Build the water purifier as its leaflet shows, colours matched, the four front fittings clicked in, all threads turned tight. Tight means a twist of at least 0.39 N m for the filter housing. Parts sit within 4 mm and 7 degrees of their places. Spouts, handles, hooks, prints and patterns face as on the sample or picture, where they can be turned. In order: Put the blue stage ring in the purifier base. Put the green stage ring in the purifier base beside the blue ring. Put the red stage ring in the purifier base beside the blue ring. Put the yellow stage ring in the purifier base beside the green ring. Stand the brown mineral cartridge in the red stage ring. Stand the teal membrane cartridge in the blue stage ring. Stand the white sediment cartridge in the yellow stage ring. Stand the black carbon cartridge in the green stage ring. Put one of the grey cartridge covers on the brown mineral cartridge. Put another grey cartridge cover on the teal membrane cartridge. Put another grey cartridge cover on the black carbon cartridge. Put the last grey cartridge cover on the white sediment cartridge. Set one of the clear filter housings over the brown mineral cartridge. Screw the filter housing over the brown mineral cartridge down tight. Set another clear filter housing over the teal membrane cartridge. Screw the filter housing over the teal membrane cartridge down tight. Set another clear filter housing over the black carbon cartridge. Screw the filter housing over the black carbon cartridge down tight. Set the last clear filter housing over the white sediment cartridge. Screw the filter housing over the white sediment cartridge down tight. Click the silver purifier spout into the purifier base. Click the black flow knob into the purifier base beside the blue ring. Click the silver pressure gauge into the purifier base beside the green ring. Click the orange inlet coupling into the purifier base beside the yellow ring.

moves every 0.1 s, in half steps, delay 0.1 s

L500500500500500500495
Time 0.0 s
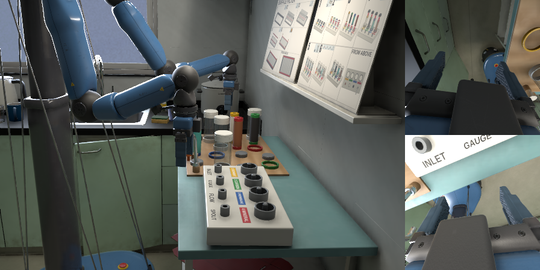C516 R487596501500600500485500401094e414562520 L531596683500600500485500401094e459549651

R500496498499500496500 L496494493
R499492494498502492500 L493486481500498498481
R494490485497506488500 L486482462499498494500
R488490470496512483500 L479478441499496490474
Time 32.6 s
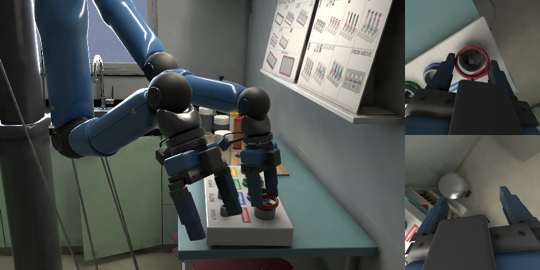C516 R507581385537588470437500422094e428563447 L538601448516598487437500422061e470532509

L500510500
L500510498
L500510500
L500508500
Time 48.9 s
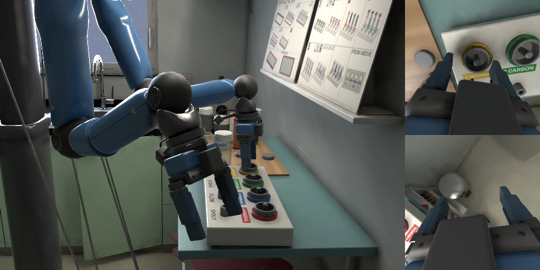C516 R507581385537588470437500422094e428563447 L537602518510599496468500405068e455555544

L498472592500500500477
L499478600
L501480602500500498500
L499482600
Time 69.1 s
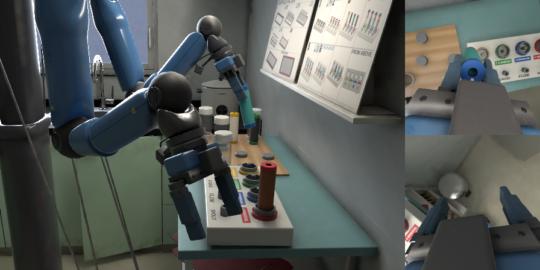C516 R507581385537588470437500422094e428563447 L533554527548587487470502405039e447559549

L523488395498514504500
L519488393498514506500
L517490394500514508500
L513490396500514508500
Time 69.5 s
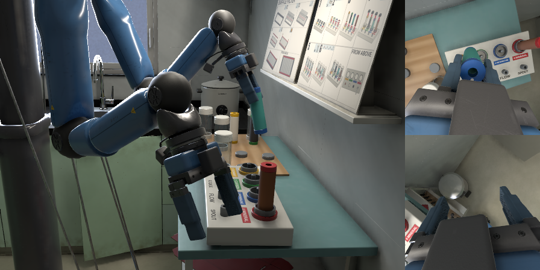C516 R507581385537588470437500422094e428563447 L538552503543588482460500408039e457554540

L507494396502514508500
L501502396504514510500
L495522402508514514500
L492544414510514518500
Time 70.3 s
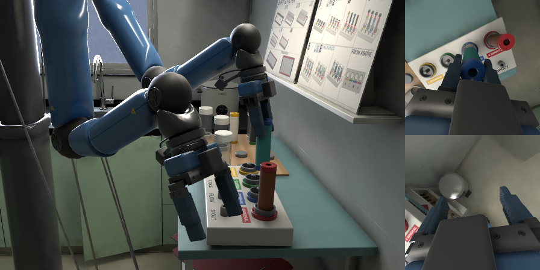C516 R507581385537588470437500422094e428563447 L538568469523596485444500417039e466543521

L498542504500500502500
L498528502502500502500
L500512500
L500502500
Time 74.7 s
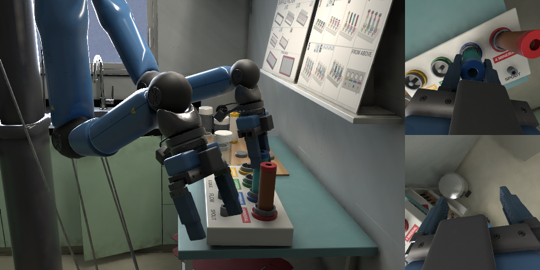C516 R507581385537588470437500422094e428563447 L538587470522596484444499417038e462547525

hold
L500500500
hold
hold
L500484500
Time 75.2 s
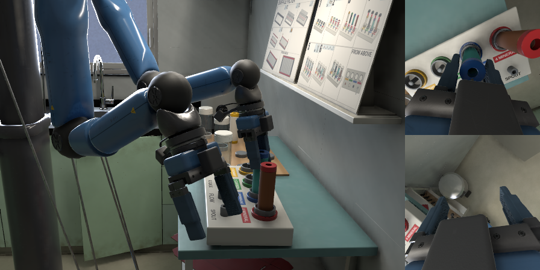C516 R507581385537588470437500422094e428563447 L538587470522596485444499417045e462546525

L500466500
L500450500
L500440504
L499436526500498500500
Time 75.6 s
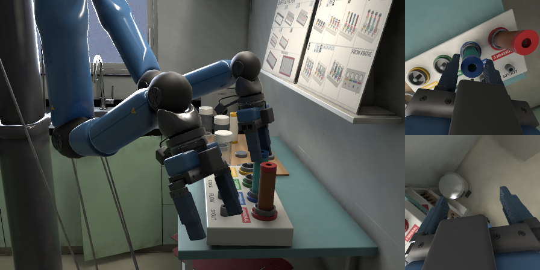C516 R507581385537588470437500422094e428563447 L538580470522596485444499417045e463546524

L497442552
L498468578500496500500
L499496598500494500500
L497510608500494500500
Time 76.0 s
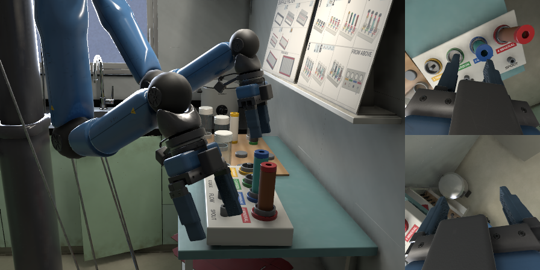C516 R507581385537588470437500422094e428563447 L538569480522596485446500416045e464547528

L497512608502496500500
L499510606502496500500
L497510606500494502500
L497510606500494500500
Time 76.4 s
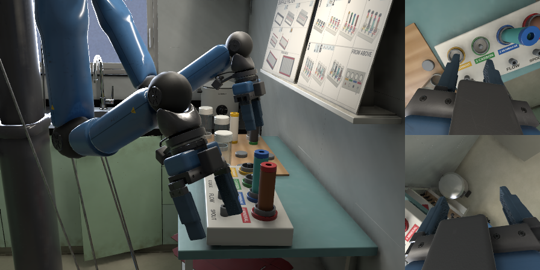C516 R507581385537588470437500422094e428563447 L537571504523596486449500414045e459552539

L499510606502494500500
L499510604
L497510606502496500500
L497510606500494500500
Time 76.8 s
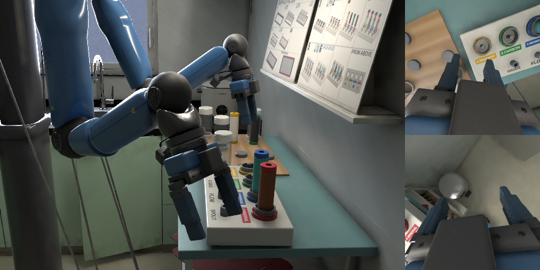C516 R507581385537588470437500422094e428563447 L537573528523596487452499412045e455556549

L499510604500494500500
L499510606502494500500
L497510606502494500500
L497510606
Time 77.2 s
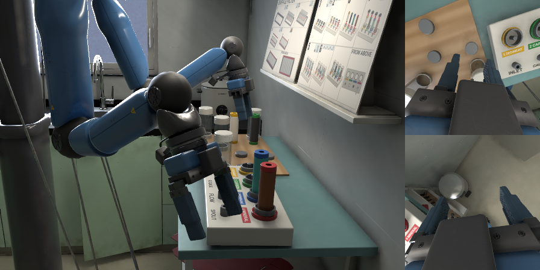C516 R507581385537588470437500422094e428563447 L536575551524596488456500410045e452557557

L499510606502494500500
L499508606500494500500
L497508606500494500500
L497510606502494500500
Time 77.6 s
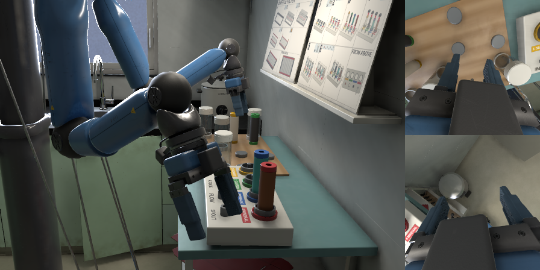C516 R507581385537588470437500422094e428563447 L536578575524596489460499408045e452557564

L497510604502496500500
L499508604502496500500
L499508604502494500500
L497508604500494500500
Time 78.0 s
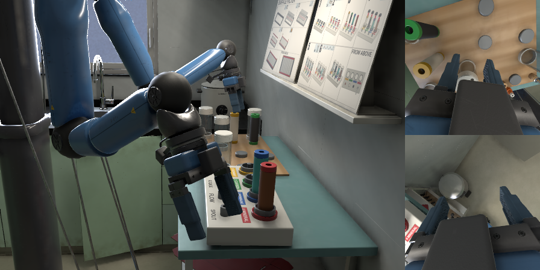C516 R507581385537588470437500422094e428563447 L535580599524596490463500407045e455554573

L497508598500494500500
L498508580502496500500
L500508558502498500500
L499512534502498500500
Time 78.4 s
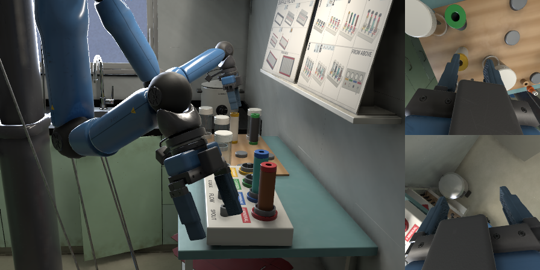C516 R507581385537588470437500422094e428563447 L535582620525596491467499406045e458550582

L498516514
hold
L500502500
hold
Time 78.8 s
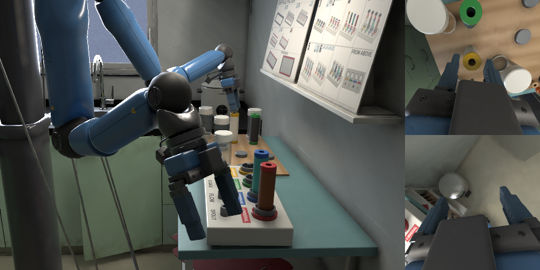C516 R507581385537588470437500422094e428563447 L535585625525597492467500405045e458549584

hold
L500510498
L500522498
L500530500
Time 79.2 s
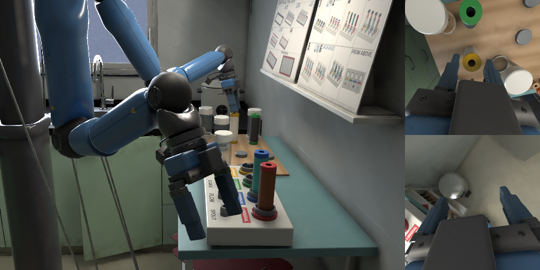C516 R507581385537588470437500422094e428563447 L535586625525597492467500405045e458550584

L498532500
L498532500
L500530500
L500528500
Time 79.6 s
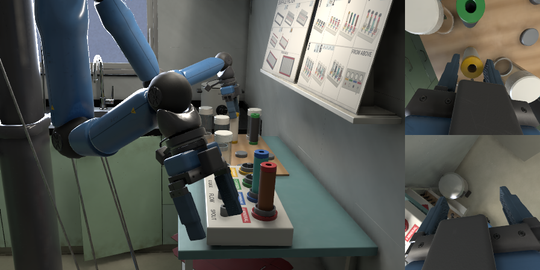C516 R507581385537588470437500422094e428563447 L535593625525597492467500405045e457551583

L500524500
L498514500
hold
hold
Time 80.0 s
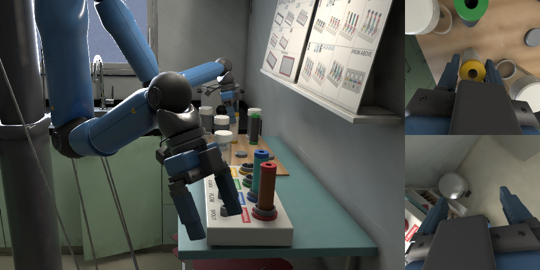C516 R507581385537588470437500422094e428563447 L535598625525597492467500405045e456551582

L500498500500500500482
hold
hold
hold
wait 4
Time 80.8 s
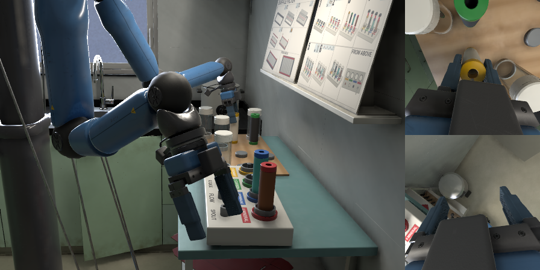C516 R507581385537588470437500422094e428563447 L535598625525597492467500405039e456551582

hold
hold
L500484498
L500466494
L501452478500500498500
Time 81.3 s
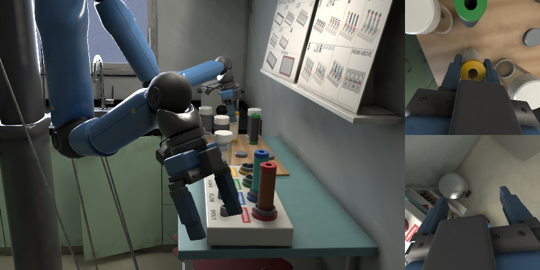C516 R507581385537588470437500422094e428563447 L535595624525597492467500405038e456551582

L501446456502500498500
L502454426502500498500
L504466404
L503474396
